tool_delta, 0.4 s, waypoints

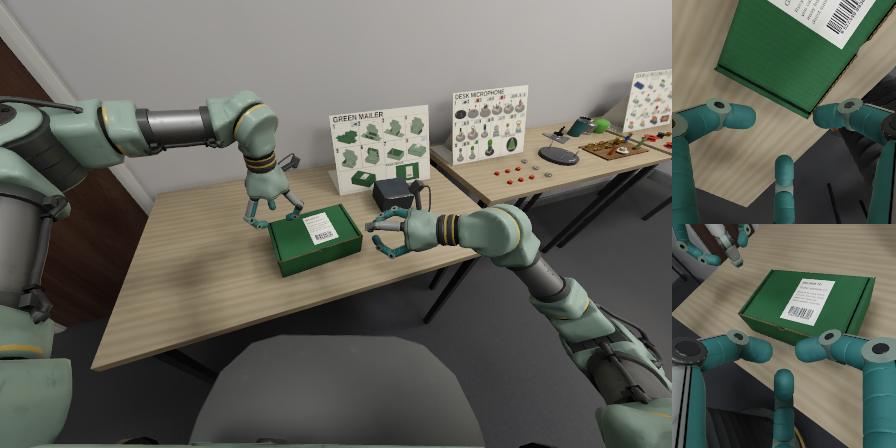R 83 385 357, -80 44 41, 60 69 41, 23, tips 0 -19 132, 17 9 132, -17 10 133. L -152 391 408, -1 100 3, 99 2 -13, 53, tips 0 35 136, 30 -17 135, -30 -17 136. Base. Head 1 45. Camera 1376, 0 71 70, 100 0 0

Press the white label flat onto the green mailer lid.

done
